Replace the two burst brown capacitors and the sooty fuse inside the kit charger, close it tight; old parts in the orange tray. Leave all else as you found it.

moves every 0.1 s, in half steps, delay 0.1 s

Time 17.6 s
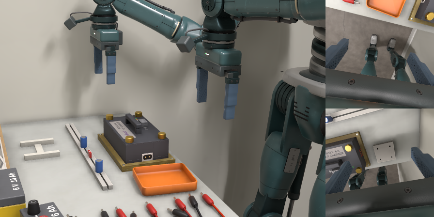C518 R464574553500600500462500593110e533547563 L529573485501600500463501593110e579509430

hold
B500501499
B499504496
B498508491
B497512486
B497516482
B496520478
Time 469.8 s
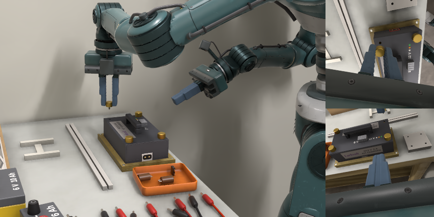C518 R510586543418547466461500592000e611562611 L469587533500600501600500497016e498533463

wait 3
L500510500
L501522498
L501528498
L501524498
L501514498
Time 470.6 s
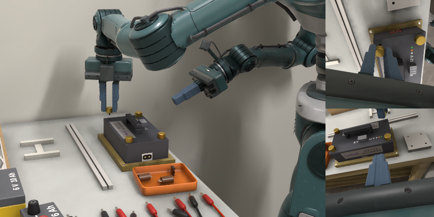C518 R510586543419547466461500592000e611562611 L469592532500600501600500497016e499535463

hold
L500500500
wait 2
L500504500
L500508500
L500510500
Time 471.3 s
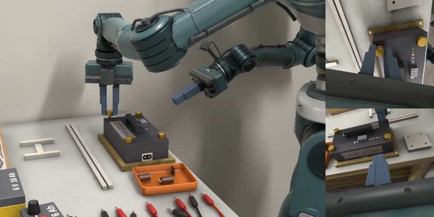C518 R510586543418547466461500592000e611562611 L469593532500600501600500497016e500535463

L499508502
L500508500
L501508498
L500500500500500500500
L500498500
hold
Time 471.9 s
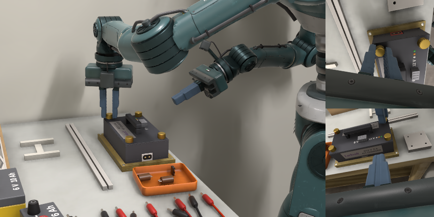C518 R510586543419547466461500592000e611562611 L469594532500600502600500497016e500536463

hold
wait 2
L502494501497546500500
L502494501497592503500
L500496500499610502500
L500498500499610502500
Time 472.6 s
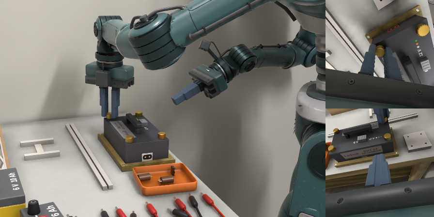C518 R510586543419547466461500592000e611562611 L469594533500600501585500448016e498533463

L500498500500612503500
L500498500500614503500
L500498500500614503500
L500498500500612503500
L501498498500612503500
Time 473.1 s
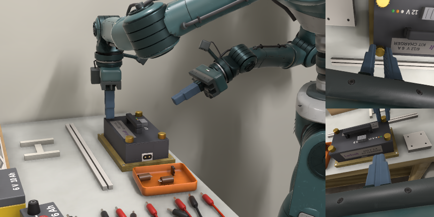C518 R510586543419547466461500592000e611562611 L469594533500600501500501400016e496528463

L501498498500614503500
L501498498500614503500
L501498498500612503500
L501498498499612502500
L501498498499612502500
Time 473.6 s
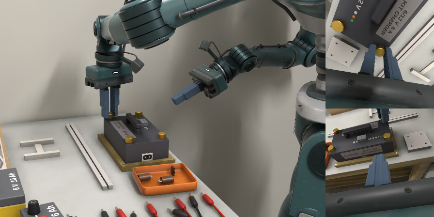C518 R510586543419547466461500592000e611562611 L469594533500600501414501449016e494524463

L501498498499612502500
L501498498500614503500
L500498500500612503500
L500498500500612503500
L500498500500612503500
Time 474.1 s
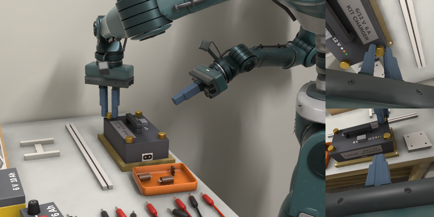C518 R510586543419547466461500592000e611562611 L469594532500600501411500546016e492521463

L500498500500612503500
L500498500500614503500
L500498500500614503500
L500498500500612503500
L500498500500612503500
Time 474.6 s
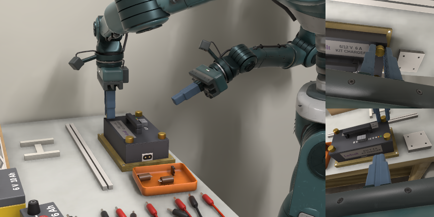C518 R510586543419547466461500592000e611562611 L469594532501600500493500600016e491518464

L500498500500612503500
L500498500500614503500
L500498500500614503500
L502498501502606501510
L502498501502568501500
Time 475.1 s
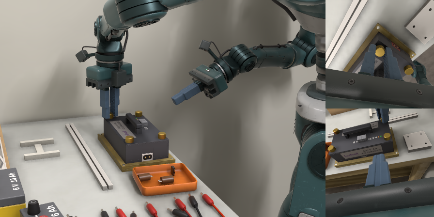C518 R510586543419547466461500592000e611562611 L469594533500600501581500559022e491515464

L500500500
hold
L498500499500492500500
L500500500500456500500
L500500500501416498500
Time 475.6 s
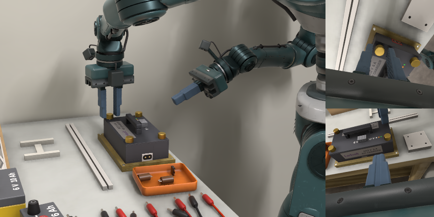C518 R510586543418547466461500592000e611562611 L469594532500600501580500560026e491515464

L500500500500394497500
L500500500500392497500
L500502500501390498500
L500500500501390498500
L500500500500390497500
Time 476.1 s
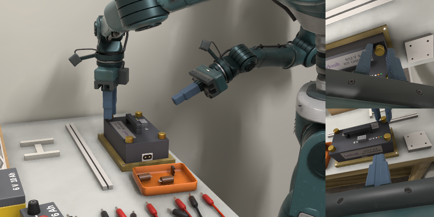C518 R510586543418547466461500592000e611562611 L469594533500600501495499600026e491518464

L500500500500390497500
L500500500501392498500
L500500500501392498500
L500500500500390497500
L500500500500390497500
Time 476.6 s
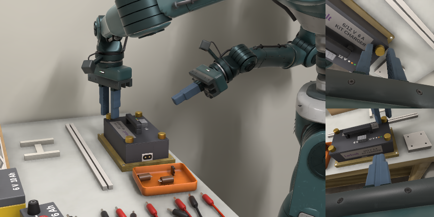C518 R510586543418547466461500592000e611562611 L469594532500600501414500550026e493521463

L500500500500390500500
L501500498500390500500
L500500500501390498500
L500500500501390498500
L500500500500390497500
